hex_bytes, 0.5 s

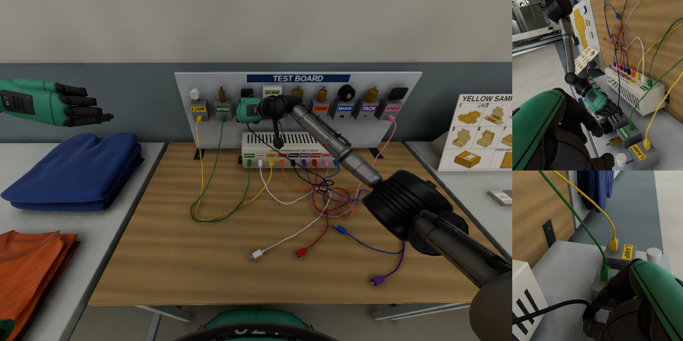R -32 358 592, -6 62 78, -100 -4 -4, 2, tips 15 34 124, 16 58 125, 7 45 63, -10 43 56, -22 42 51. L -358 216 382, 27 49 83, -94 -6 34, 12, tips 16 -28 124, 15 -65 126, 6 -43 74, -10 -40 66, -21 -39 59. Base. Head 0 43. Camera 566, 0 73 69, 100 0 0

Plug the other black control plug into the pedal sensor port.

7DE7FC8198078037F3FFF800800800800800800800800800800800800800800800800800800800800800E0A800800800800800800800800800800800800800800800800800800800800
